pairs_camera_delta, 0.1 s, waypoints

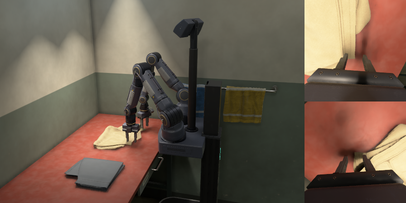R -59 187 2315, 2 95 32, -66 25 -71, 47. L -144 270 2074, 2 95 32, 96 8 -28, 47. Base. Camera 1768, -2 -95 -32

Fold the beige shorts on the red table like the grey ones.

R: position x=+0 y=+21 z=+6 rotation rx=+0.0 ry=+0.0 rz=+0.0 | L: position x=+1 y=+20 z=+7 rotation rx=-0.2 ry=+0.1 rz=-0.4 | base forward=+0 left=+0 turn_left=+0.0
